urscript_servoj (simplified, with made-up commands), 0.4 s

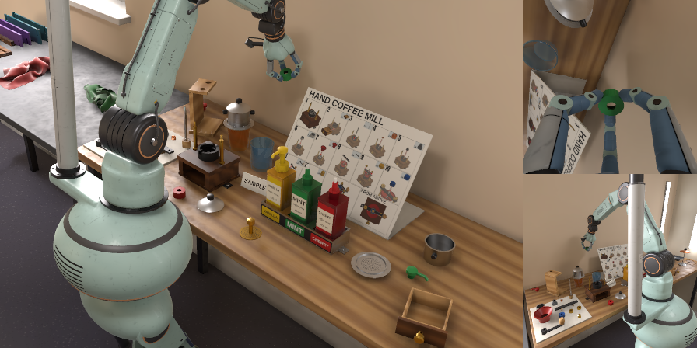R joints -7 22 93 0 35 14, 609 75 282, 41 6 -91, 91 -13 40, 29, tips 0 -20 146, 19 12 146, -21 13 146. Torso joints 309. Base. Camera -754 -1075 1036, 63 57 -53, 68 -73 3
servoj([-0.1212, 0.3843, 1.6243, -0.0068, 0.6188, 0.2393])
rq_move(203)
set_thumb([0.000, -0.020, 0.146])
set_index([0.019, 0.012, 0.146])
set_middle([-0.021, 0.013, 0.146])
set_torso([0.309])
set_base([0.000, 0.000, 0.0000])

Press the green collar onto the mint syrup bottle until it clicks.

servoj([0.0023, 0.1457, 1.9946, -0.0142, 0.3462, 0.1230])
rq_move(231)
set_thumb([0.000, 0.010, 0.127])
set_index([-0.017, -0.012, 0.116])
set_middle([0.018, -0.008, 0.116])
